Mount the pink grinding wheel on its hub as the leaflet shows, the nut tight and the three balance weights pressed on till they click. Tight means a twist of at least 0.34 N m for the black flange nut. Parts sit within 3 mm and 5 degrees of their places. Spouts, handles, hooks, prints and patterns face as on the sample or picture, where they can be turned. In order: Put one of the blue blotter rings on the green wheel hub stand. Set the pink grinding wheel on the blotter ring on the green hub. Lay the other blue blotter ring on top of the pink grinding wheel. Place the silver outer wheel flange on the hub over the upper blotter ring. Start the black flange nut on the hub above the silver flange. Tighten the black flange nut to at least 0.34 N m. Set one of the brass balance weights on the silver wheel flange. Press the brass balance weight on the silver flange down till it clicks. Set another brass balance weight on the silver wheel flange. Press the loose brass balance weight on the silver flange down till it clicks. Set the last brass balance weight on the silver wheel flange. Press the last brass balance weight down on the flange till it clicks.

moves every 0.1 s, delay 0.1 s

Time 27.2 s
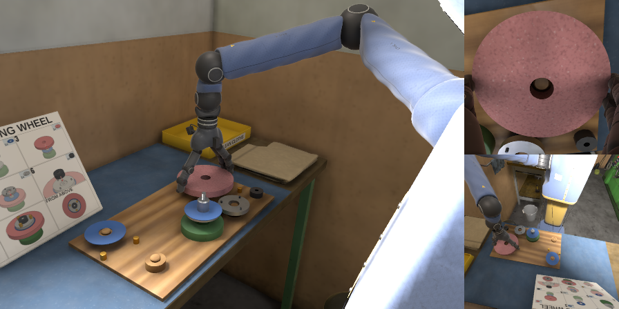C524 R489641519501600500571499571152t500401672i515597674m485597674e591520528

Rt500535511i500471509m500477508
hold
R500495498
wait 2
R500494499
R500493499
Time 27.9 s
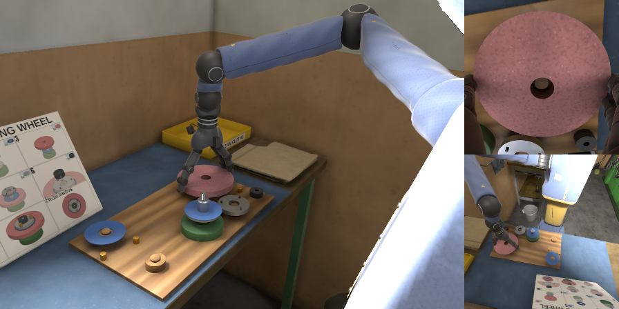C524 R489641519500600500571499571152t500402673i515597674m485597674e591520528

R500492498
R500492498
hold
R500494499
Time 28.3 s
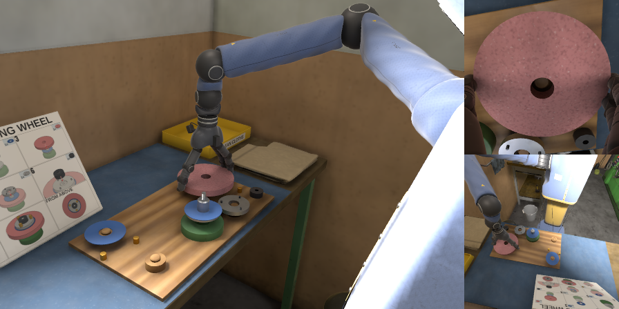C524 R489640519500600501571499571152t500402673i515597674m485597674e592519528

R500491499
hold
R500494498
hold
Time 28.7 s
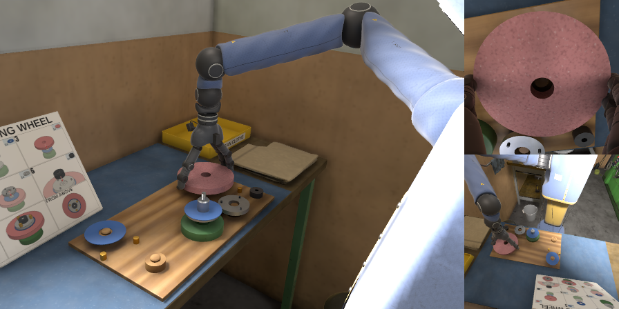C524 R489638519500600501571499571152t500402673i515597674m485597674e592519528

hold
hold
R501493498
R501491498
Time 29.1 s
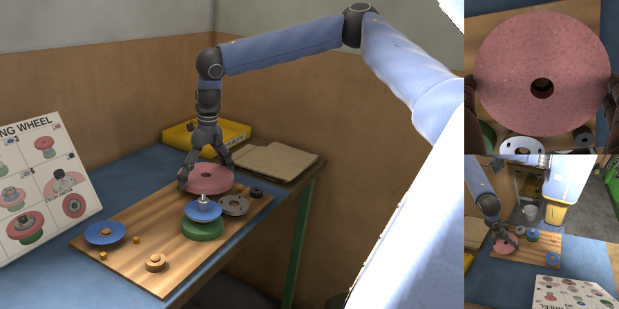C524 R489638519500600501571499571152t500402673i515597674m485597674e592519528

R500489499
R500487498
R500485497
R500483495500499500500
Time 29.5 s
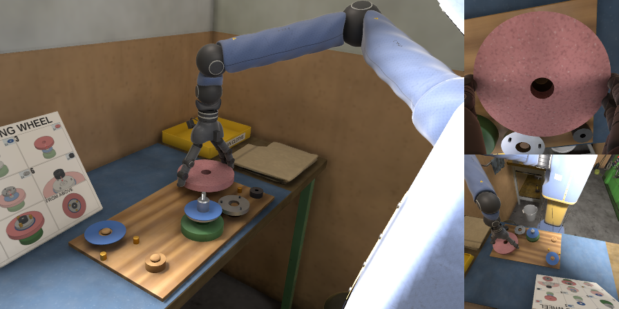C524 R489636519500600501571499571152t500402673i515597674m485597674e592518528

R500482491500498500500
R500481487500497499500
R500480484500497499500
R500480481500497500500e498489496
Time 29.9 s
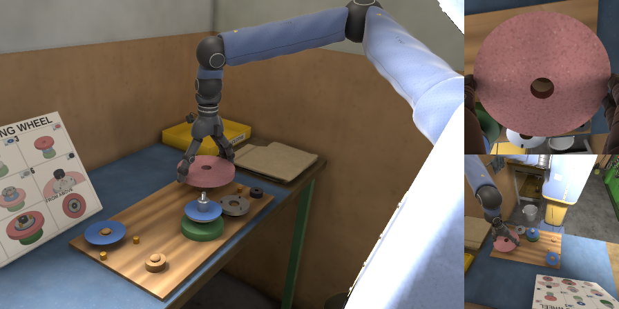C524 R489630515501600500568499573152t500402673i515597674m485597673e593515527

R501480478500497500500e498481493
R501479475500497500500e496474489
R500479473500497500500e496480491
R501480473500497500500e497488494
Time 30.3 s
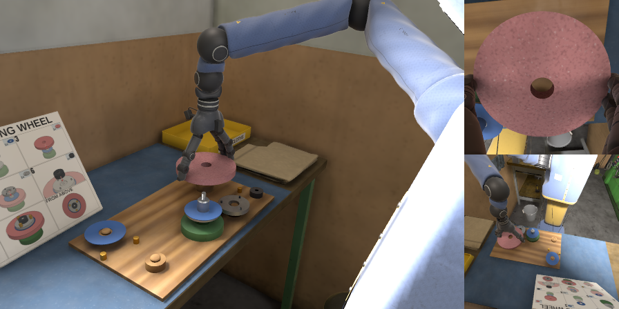C524 R489623506501600501565499576152t500402673i515597674m485597673e592506524

R501481473500497500500t500534510i500470510e496491495
R501482472500497500500e495492495
R500482471500497500500e495492495
R500482470500497500500e495492495
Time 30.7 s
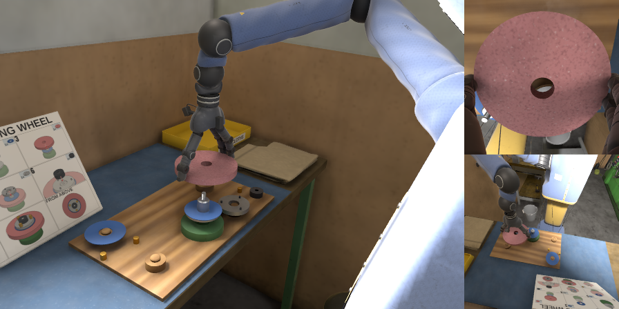C524 R490617494500600501561499579152t500402673i515598674m485598673e590501521

R501483470499497500500e494493495
R501485470499497499500e494492495
R501487470500497500500e492484490
R500489471500497500500e492478486
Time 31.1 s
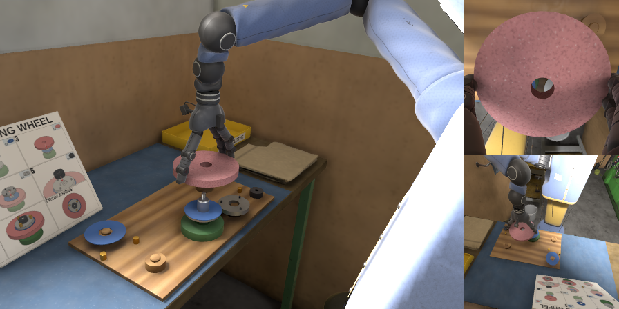C524 R490612482501600501558499581152t500402673i515598674m485598673e588497519

R501489472499497500500e494482488
R501492475499497500500e495492494
R501496478500497500500e493498497
R500500481500497500500e492501499
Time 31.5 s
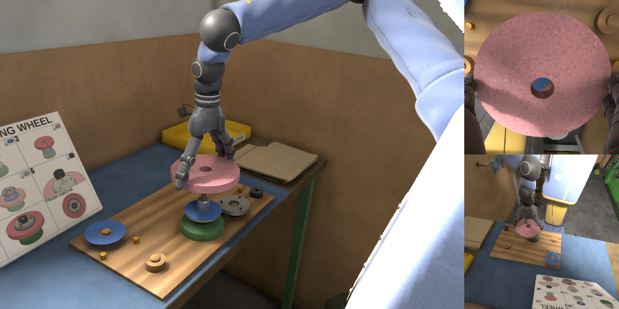C524 R490610470500600501554499584152t500402673i515598674m485598673e583489513

R500502483500497500500t500533510i500468510e492503499
R500503487500497500500e495504501
R501504492499497500500e496506501
R501503495499497500500e499504502
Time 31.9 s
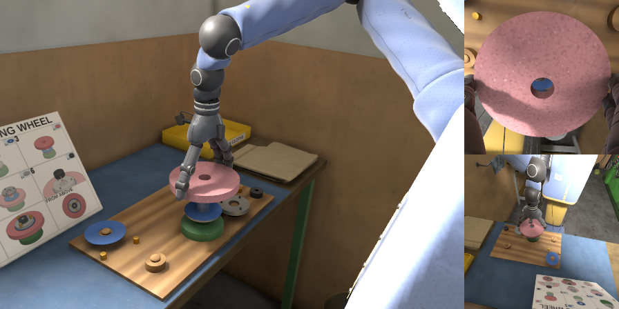C524 R490612465500600501550499586152t500402673i515598674m485598673e580490513

R501502497500498500500e499504502
R500499498500499500500e499503501
R500498498500499500500e500502501
Re501501501
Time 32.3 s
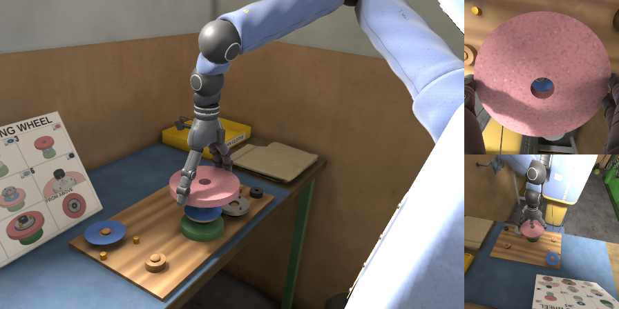C524 R490615464501600501548499588152t500402673i515598674m485598673e579491513

hold
hold
R500502499
R499509498500500501500
R500514498
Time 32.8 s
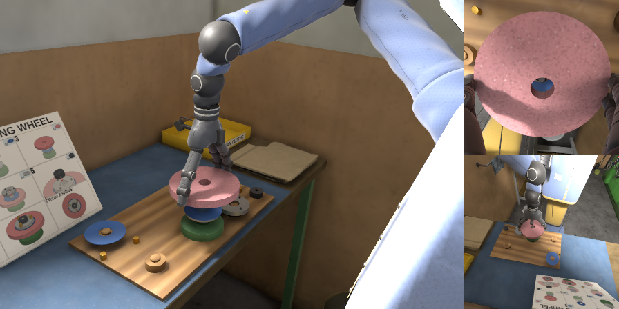C524 R490617464500600501548499588152t500402673i515598674m485598673e579493514

R500515498
R500514498e495511504
R500514498e495510503
R501513498e496510503
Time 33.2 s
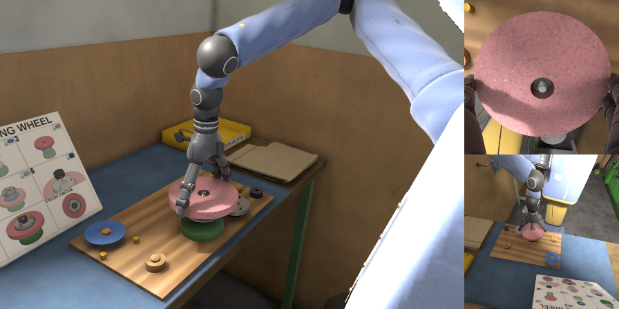C524 R490624464500600500548500588152t500402673i515598674m485598673e576497515

R501511498e497510504
R500507499e498507503
R500503499e499505502
Re501503501
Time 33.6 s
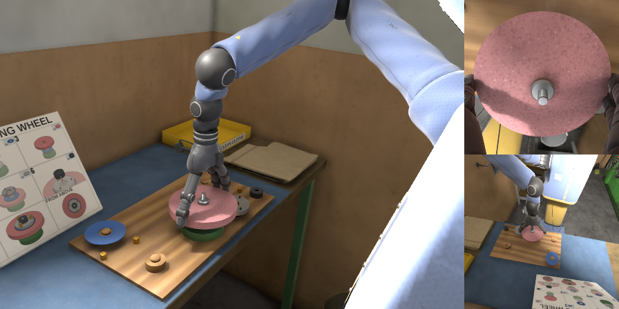C524 R490631464500600500548500588152t500402673i515598674m485598673e574500516

hold
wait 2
R501501498t500516506i500484506m500488505
R501500498t500501500i500500501m500500501
Rt500499499i500501499m500501499
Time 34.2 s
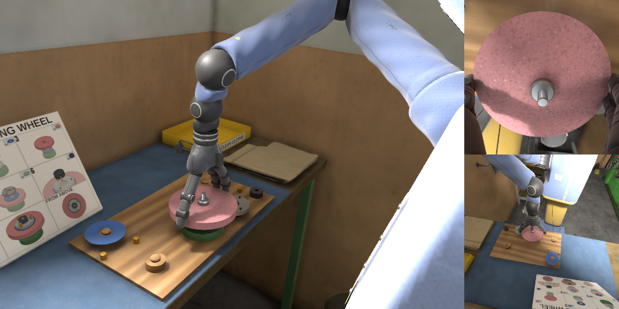C524 R490631464500600501548500588152t500401673i515598674m485598673e574500516

R500499498t500498498i500502498m500502498
R500498499t500497498i500503497m500503497
Rt500491494i500507495m500508494
Rt500489492i500510492m500512491
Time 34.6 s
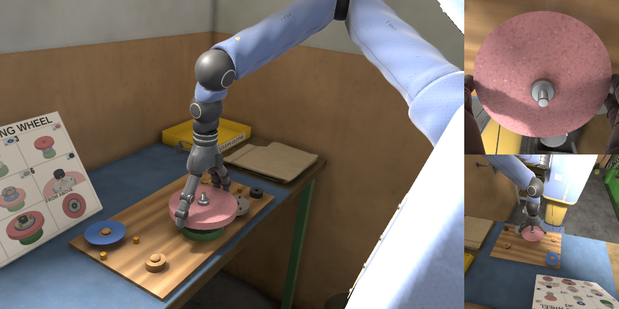C524 R490631464500600501548500588152t500398670i515602671m485602671e574500516

Rt500492494i500507495m500508495
Rm500502498
R500498498t500503503i500495504m500496503
R500496498t500510508i500486509m500488509
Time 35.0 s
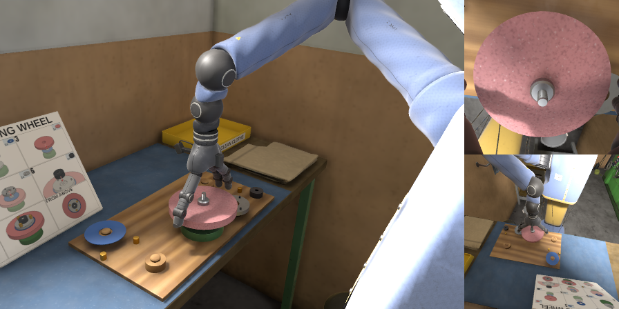C524 R490631464500600500548500588152t500389664i515610666m485611664e574500516

R500491498t500511508i500486509
R496482498t500513508i500487508m500489508
R490476496t500512507i500499501m500488507e499486493
R477478492t500510505i500504498m500488505
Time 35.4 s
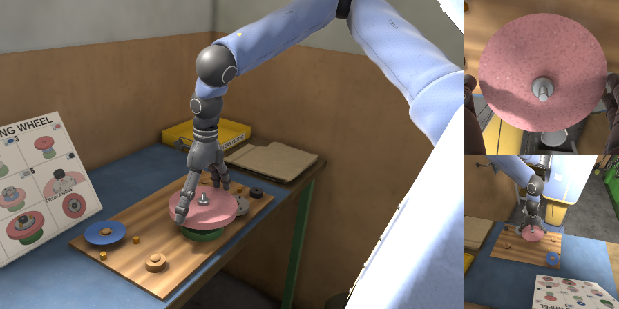C524 R489627464500600500548500588152t500400672i515597674m485599673e575498516

R465485489t500508502m500488503
R459492488500499500500t500506500m500489501
R458495488t500504500m500488500
R459496488501499500500t500504500m500488500e465500483
